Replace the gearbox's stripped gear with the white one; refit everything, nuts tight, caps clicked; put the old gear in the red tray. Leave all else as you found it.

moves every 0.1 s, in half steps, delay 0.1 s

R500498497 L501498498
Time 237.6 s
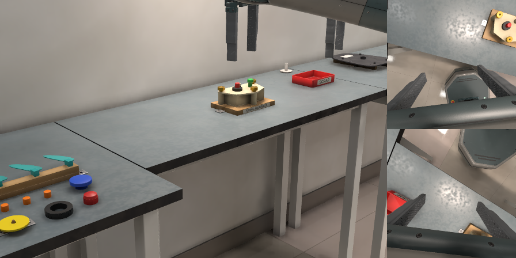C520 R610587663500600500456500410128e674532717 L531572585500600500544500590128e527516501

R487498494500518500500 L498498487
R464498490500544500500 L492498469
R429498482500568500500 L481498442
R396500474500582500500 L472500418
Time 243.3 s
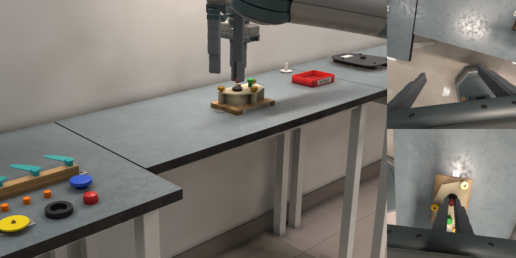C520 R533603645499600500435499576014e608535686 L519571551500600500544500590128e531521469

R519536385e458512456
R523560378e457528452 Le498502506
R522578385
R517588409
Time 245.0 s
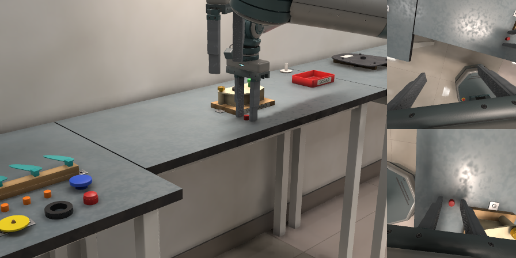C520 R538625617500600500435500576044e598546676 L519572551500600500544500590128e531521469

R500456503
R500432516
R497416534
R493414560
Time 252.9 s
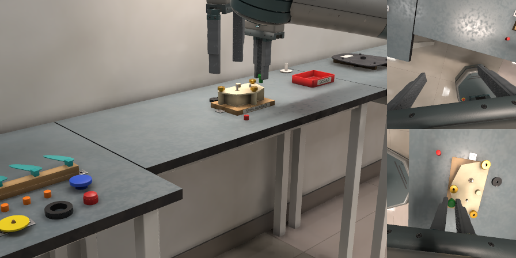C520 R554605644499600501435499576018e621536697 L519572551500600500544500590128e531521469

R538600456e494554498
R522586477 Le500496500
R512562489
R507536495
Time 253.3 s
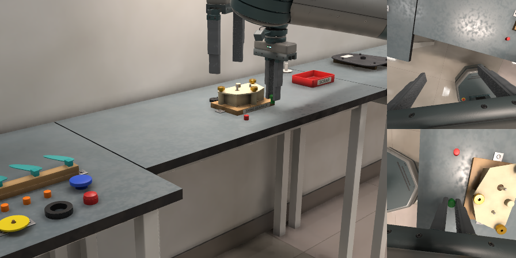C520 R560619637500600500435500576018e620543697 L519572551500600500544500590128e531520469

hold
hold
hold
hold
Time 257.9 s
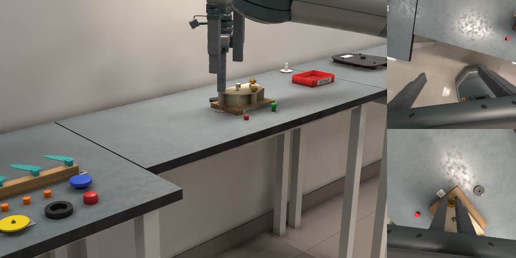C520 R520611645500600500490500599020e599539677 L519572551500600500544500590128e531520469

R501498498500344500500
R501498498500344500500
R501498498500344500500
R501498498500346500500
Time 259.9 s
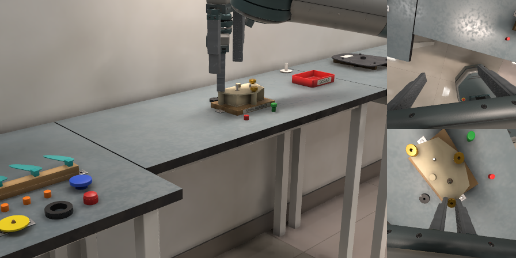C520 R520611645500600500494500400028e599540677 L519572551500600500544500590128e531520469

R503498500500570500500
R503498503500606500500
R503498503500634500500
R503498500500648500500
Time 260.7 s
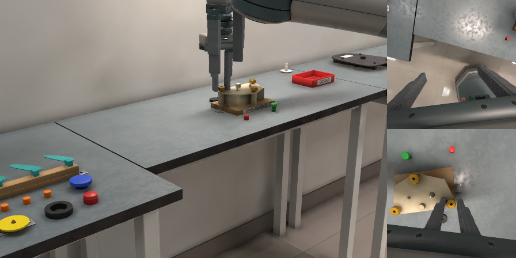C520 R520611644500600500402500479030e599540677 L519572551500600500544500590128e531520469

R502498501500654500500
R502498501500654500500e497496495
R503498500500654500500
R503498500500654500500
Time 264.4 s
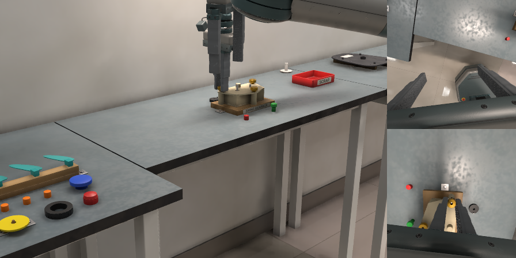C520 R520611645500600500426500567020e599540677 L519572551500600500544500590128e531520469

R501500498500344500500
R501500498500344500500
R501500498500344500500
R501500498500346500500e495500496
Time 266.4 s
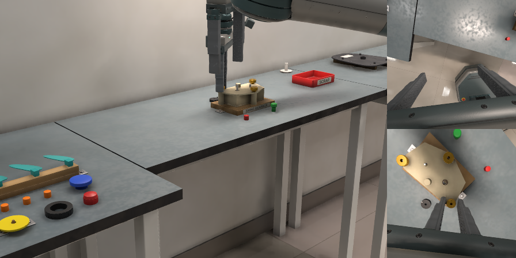C520 R520611644500600500458500409030e599540677 L519572551500600500544500590128e531519469

R503498500500652500500
R502498501500654500500
R502498501500654500500e497496497 Le499504504
R503498500500654500500
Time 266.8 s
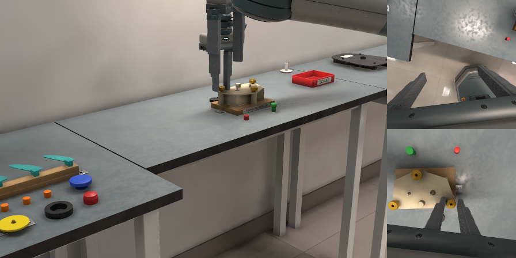C520 R520611644500600500405500468030e599540677 L519572551500600500544500590128e531519469

R503498500502654501500
R503498500500654500500
R503496500500654500500
R502498501499654502500
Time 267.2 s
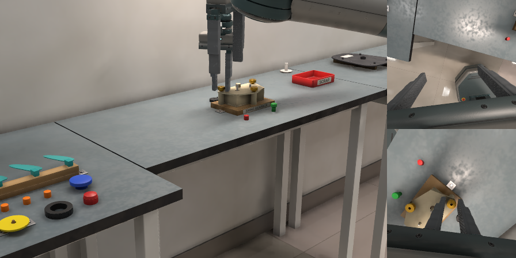C520 R520611644500600500413500549030e599539677 L519572551500600500544500590128e532519469

R503498500500654500500
R503498500502654501500
R504498501500654500500
R502498501502654501500
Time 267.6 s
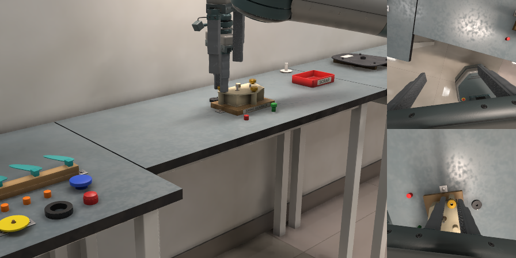C520 R520611644500600500478500598030e599539677 L519572551500600500544500590128e531519469

R503498503500654500500
R502498501500654500500
R503498500500654500500e498496496
R503498500500654500500
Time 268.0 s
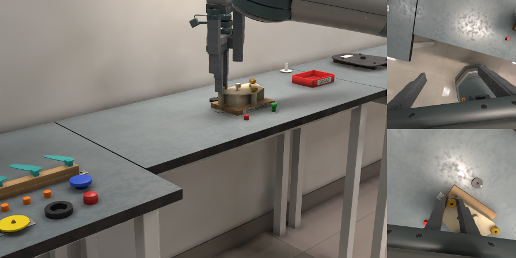C520 R520611645500600500558500582030e599539677 L519572551500600500544500590128e531519469

R503498500500654500500
R503498500500646500500
R503498500500608500500
hold
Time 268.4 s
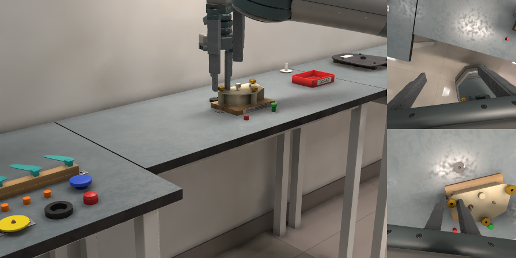C520 R520611644500600500599500514030e599538677 L519572551500600500544500590128e531519469

R502498501500526500500
hold
hold
R503498500
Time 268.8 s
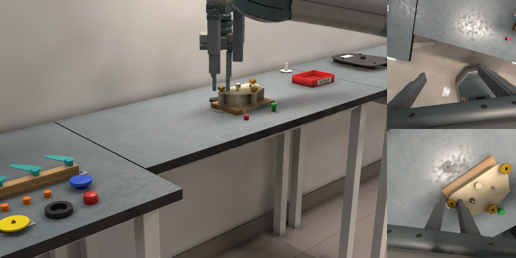C520 R520611645500600500600500496030e599538677 L519572551500600500544500590128e532519469

R503498500500498500470
R503498500500488500500
R503498500502470501500
R503498500502432501500
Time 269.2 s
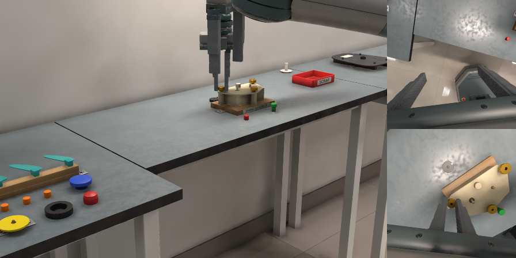C520 R520611645500600500600500499020e599538677 L519572551500600500544500590128e531519469

R503498500500394500500
R503498500500366500500
R503498500500354500500
R503498500500348500500
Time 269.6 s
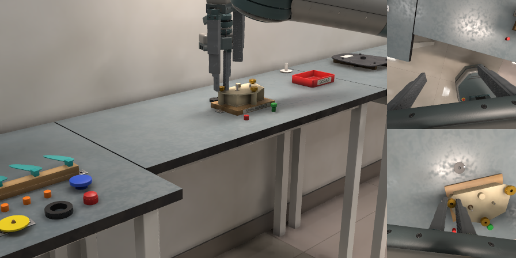C520 R520611645500600500586500551020e599538677 L519572551500600500544500590128e531519469

R503498500500346500500
R503498500500346500500
R503498500500346500500
R501498498500346500500
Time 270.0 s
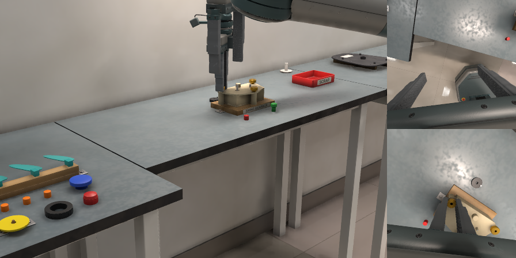C520 R520611645500600500520500598020e599539677 L519572551500600500544500590128e531519469

R501498498500346500500
R501498498500346500500
R501498498500346500500
R501498498500346500500
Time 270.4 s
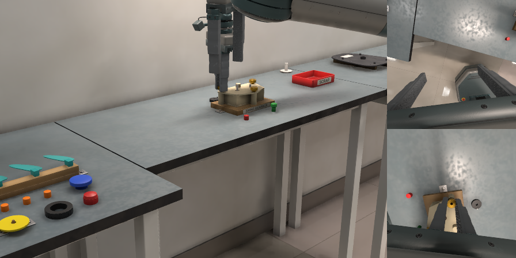C520 R520611645500600500441500581020e600540677 L519572551500600500544500590128e531519469

R501498498500346500500
R501498498500346500500
R501498498500344500500
R501498498500344500500
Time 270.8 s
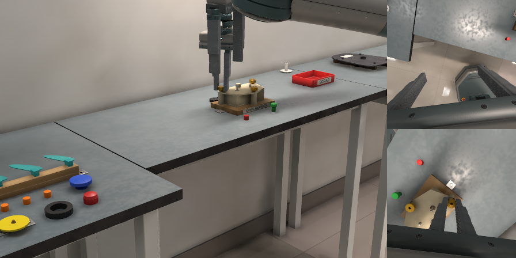C520 R520611645499600500401500511020e600540677 L519572551500600500544500590128e531519469

R503498497500346500500
R504498498500346500500
R504498498500346500500
R504498498500346500500e494498495
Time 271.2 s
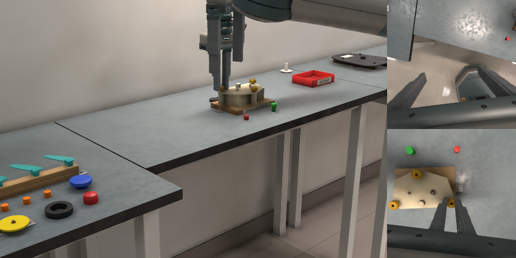C520 R520611645500600500426499433020e600541677 L519572551500600500544500590128e532519469

R504498498500352500500
R504498498500392500500
R504500498502436501500
hold
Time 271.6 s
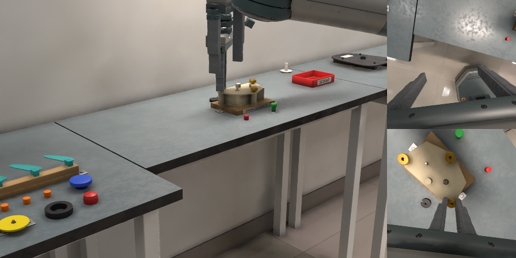C520 R520611645500600499489499401020e599540677 L519572551500600500544500590128e531519469

hold
hold
hold
R503500500500514500510
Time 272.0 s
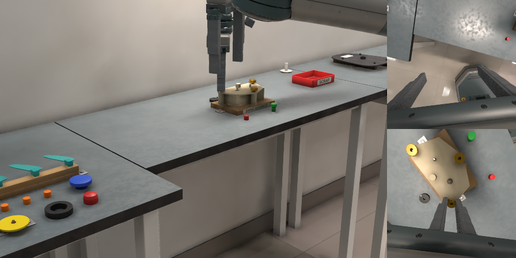C520 R520611645499600500496500400020e600540677 L519572551500600500544500590128e531519469

R503500500500532500500
R504500498500570500500
R503498500500606500500
R504498501500634500500
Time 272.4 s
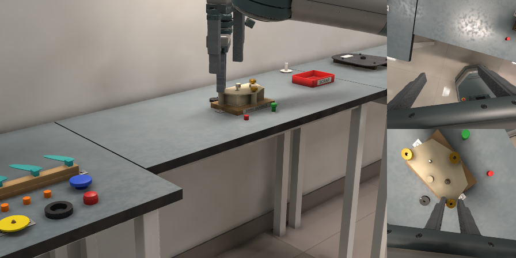C520 R520611644499600500475500403030e600540677 L519572551500600500544500590128e532519469

R503498503500648500500
R502498501500652500500
R502498501500654500500
R503498500500654500500
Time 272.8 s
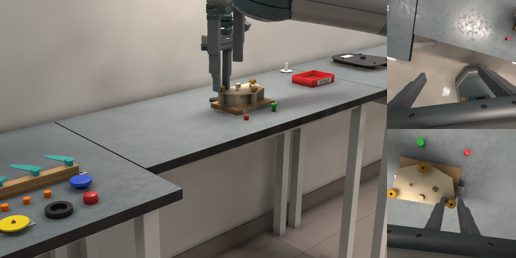C520 R520611645500600500414500449030e599540677 L519572551500600500544500590128e531519469

R503498500499654502500
R503498500499654502500e497496497 Le499504504
R503498500499654502500
R502498501500654500500
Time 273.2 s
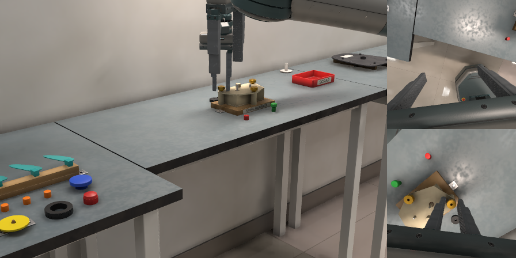C520 R520611644500600500404500530030e599540677 L519572551500600500544500590128e532519469

R502496501500654500500
R503496500500654500500
R503498500500654500500
R503498500499654502500
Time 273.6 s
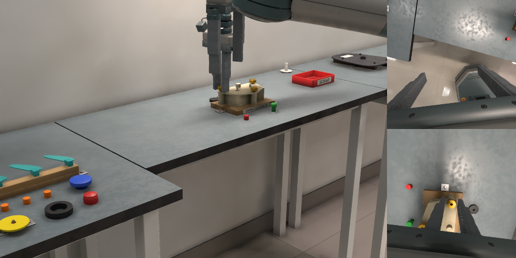C520 R520611644500600500458500591030e599539677 L519572551500600500544500590128e532519469

R502498501500654500500
R503498500500654500500
R503498500500654500500
R503498500502654501500
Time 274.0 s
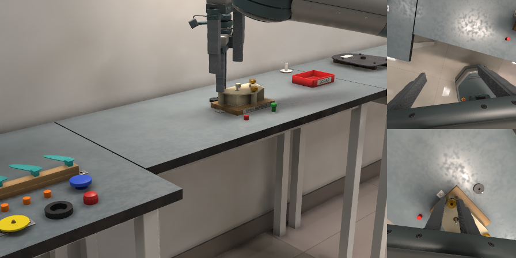C520 R520611644500600500539500592030e599539677 L519572551500600500544500590128e532519469

R502498501502654501500
R503496503500654500500e498490496
R502494501500648500500
R503494500500608500500
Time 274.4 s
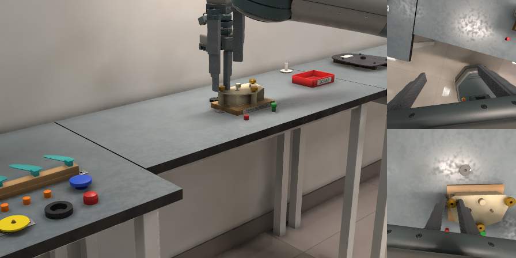C520 R520611645500600500594500533030e599538677 L519572551500600500544500590128e532520469

R503494500500564500500
hold
hold
hold
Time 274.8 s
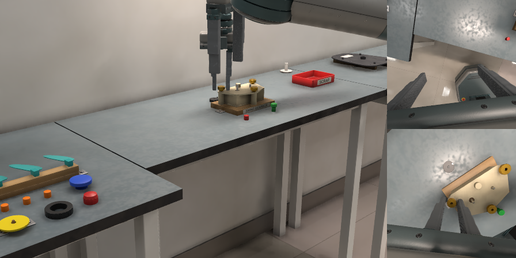C520 R520610644500600500600500496030e599537677 L519572551500600500544500590128e532520469

hold
R503498503500498500470
R503498503500492500500
R503498503500454500500
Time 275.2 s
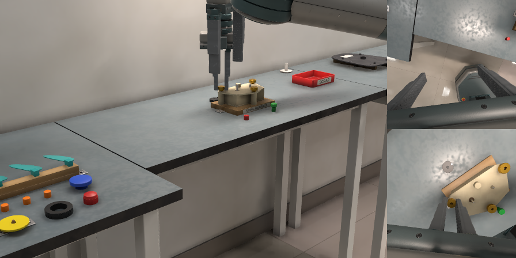C520 R520610645500600500600500496020e599537677 L519572551500600500544500590128e532520469

R503498503500412500500
R503498503500378500500
R503498503500362500500
R503498503500356500500
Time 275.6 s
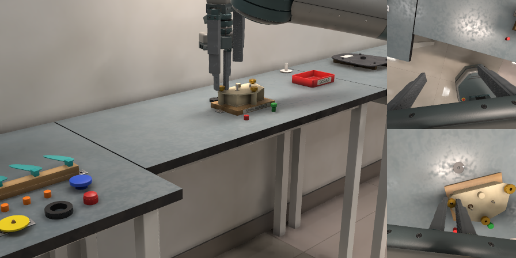C520 R520610645500600500587500549020e599538677 L519572551500600500544500590128e532520469

R503498503500354500500
R503498503500352500500
R503498503500352500500
R503498503500352500500
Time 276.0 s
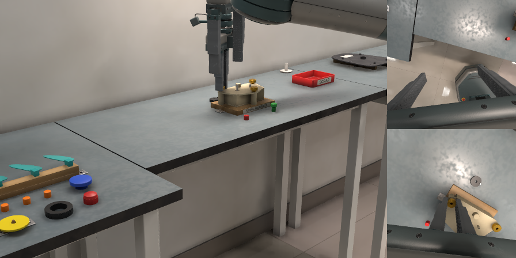C520 R520610645500600500526500596020e599539677 L519572551500600500544500590128e532520469

R503498503500352500500
R503498503500352500500
R503498503500352500500
R502498501500352500500
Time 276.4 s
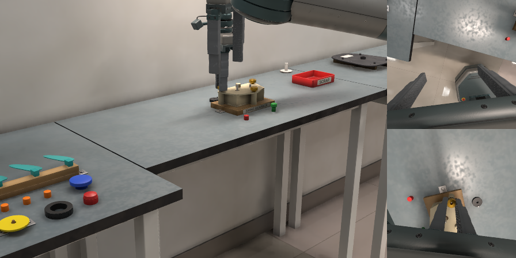C520 R520610645500600500449500586020e600539677 L519572551500600500544500590128e532520469

R502498501500352500500
R502498501500352500500
R503498503500352500500
R503498503500352500500
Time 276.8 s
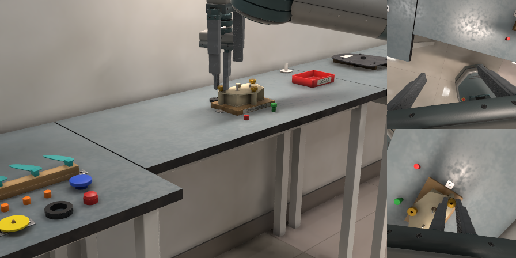C520 R520610645500600500403500523020e600540677 L519572551500600500544500590128e532520469

R503498503500352500500
R504498501500352500500
R504498501500352500500
R504498501500352500500
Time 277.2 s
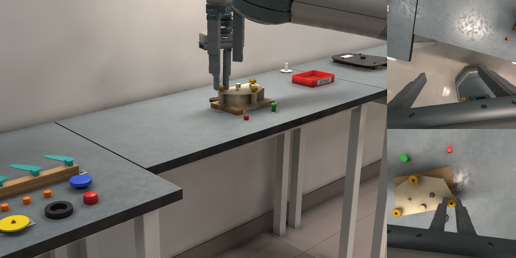C520 R520610645500600500416500446020e600541677 L519572551500600500544500590128e532520469

R504498501500352500500
R504494501500352500500
R504490501500360500500e498492496
R504490501500396500500
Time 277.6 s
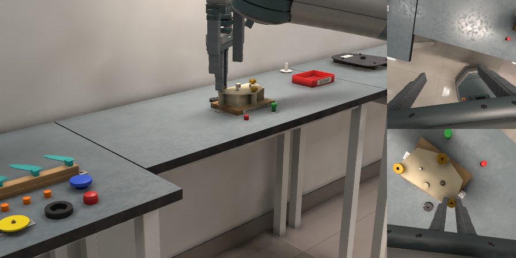C520 R520610645500600500480499402020e600541677 L519572551500600500544500590128e532520469

hold
hold
hold
hold
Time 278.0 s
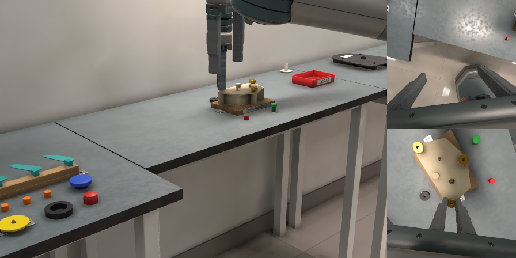C520 R520609645500600500506500400020e600540677 L519572551500600500544500590128e532520469

hold
R503488503500542500500
R503480500500584500500
R502474486500618500500
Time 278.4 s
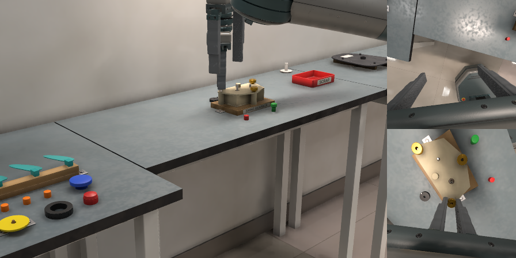C520 R520608645500600500490500401020e600539677 L519572551500600500544500590128e532520469

R497478466500632500500
R494490445500636500500
R492502433500636500500
R491516427500636500500
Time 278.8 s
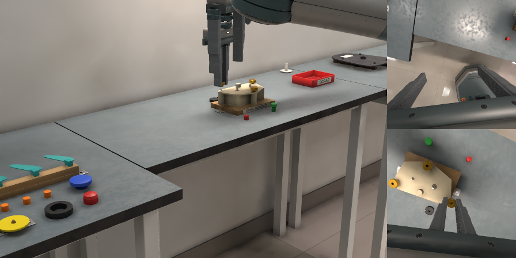C520 R519606638500600500427500432020e597538674 L519572551500600500544500590128e532520469

R493526425500636500500
R493536428499638502500
R492544433499638502500
R494552439499638502500
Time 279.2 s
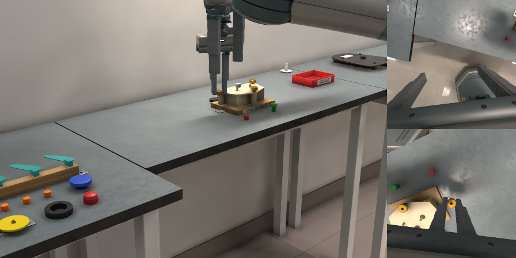C520 R518611627500600500400500500020e593540668 L519572551500600500544500590128e532520469

R496558446499638502500
R497558461499638502500
R499554473500630500500
R500544487500596500500
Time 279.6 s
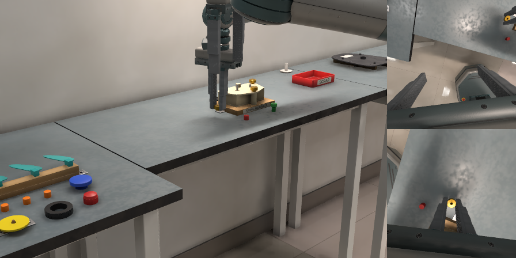C520 R517621620500600500426500567020e590545663 L519572551500600500544500590128e532520469

R502532494500556500500
hold
R503508500
hold
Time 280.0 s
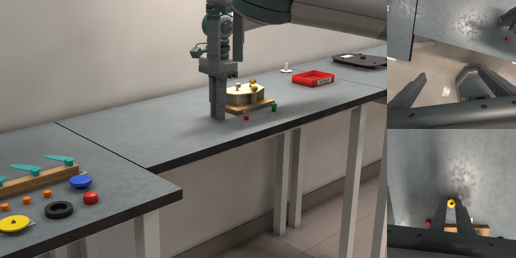C520 R517625619500600500444500583020e590548662 L519572551500600500544500590128e532520469

hold
R503500500500500500514
hold
hold
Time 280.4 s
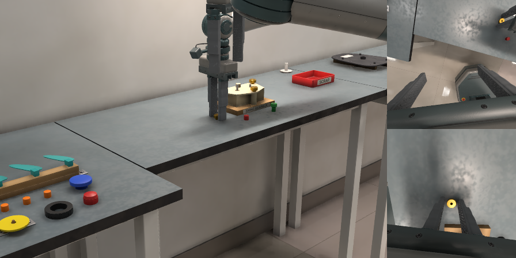C520 R517625619500600500445500583034e590548662 L519572551500600500544500590128e532520469

hold
R502494501
R502476501
R505454504500508500500
R517432511500542500500
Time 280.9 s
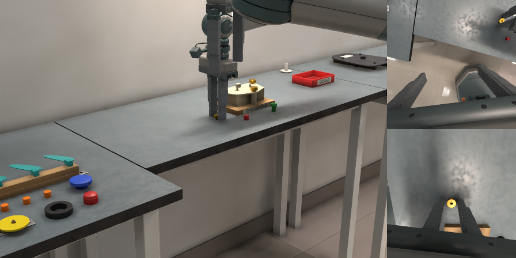C520 R516623619500600500445500584034e590546662 L519572551500600500544500590128e532520469

R533420526500582500500
R552422544500614500500e539448559
R567432557500630500500
R579446565500636500500
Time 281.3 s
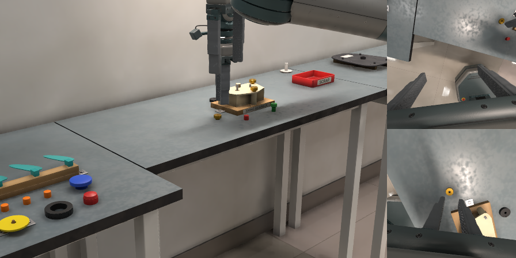C520 R521612623500600500484500599034e592541667 L519572551500600500544500590128e532520469

R583456569500638500500
R588466572498638499500
R588474572498638499500
R585488570498638499500
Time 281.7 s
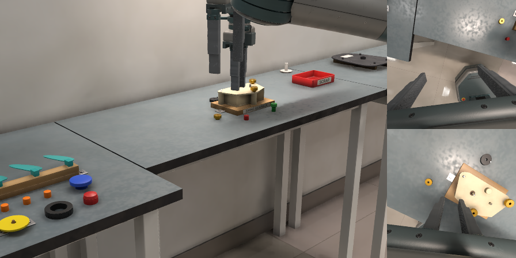C520 R536605635499600500563501578034e606534684 L519572551500600500544500590128e532521469

R577504561498638499500
R553520543498638499500
R530532523500638497500
R513532509500636497500
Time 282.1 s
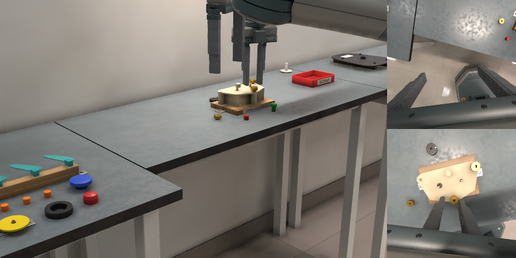C520 R545607643499600499599501514034e615534692 L519572551500600500544500590128e532521469

R504526501501630498500
R503514500500596500500
R503506500500556500500
hold
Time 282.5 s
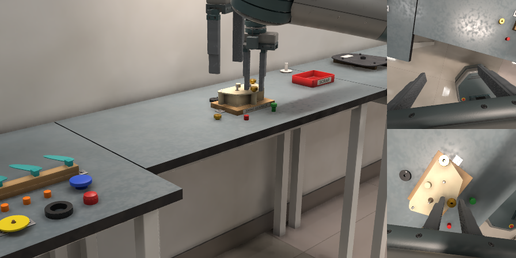C520 R545611643500600500591500458034e615535693 L519572551500600500544500590128e532521469

hold
hold
hold
R503498500500488500466
R503498500500470500500e497494497
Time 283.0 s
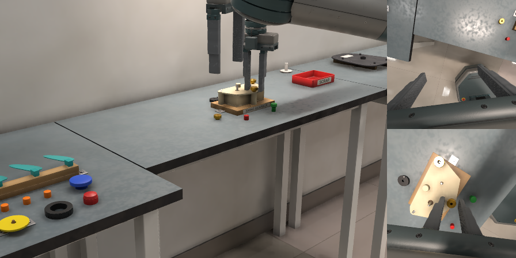C520 R545611643500600500589500455034e615536693 L519572551500600500544500590128e532521469

R503498500500430500500
R503498500500394500500
R503498500500366500500
R503498500500352500500
